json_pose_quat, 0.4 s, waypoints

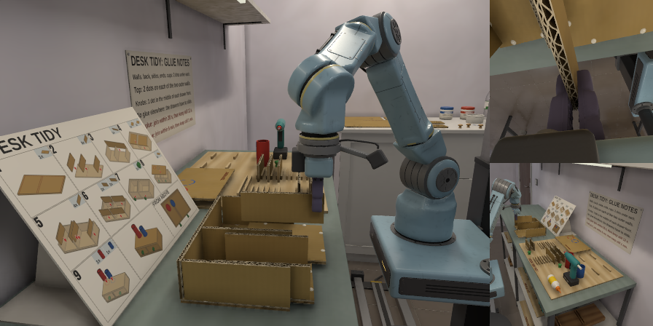R 366 413 981, 0 0 -100, 3 -100 0, 6. Base. Camera 381 976 1205, 18 -95 -26, -98 -18 -3
{"arm": {"position": [0.366, 0.413, 0.981], "rotation": [0.001, 1.000, 0.013, 0.001], "gripper": 0.006}, "base": [0.000, 0.000, 0.000]}

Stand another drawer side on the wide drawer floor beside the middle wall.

{"arm": {"position": [0.366, 0.413, 0.964], "gripper": 0.000}, "base": [0.000, 0.000, -0.001]}
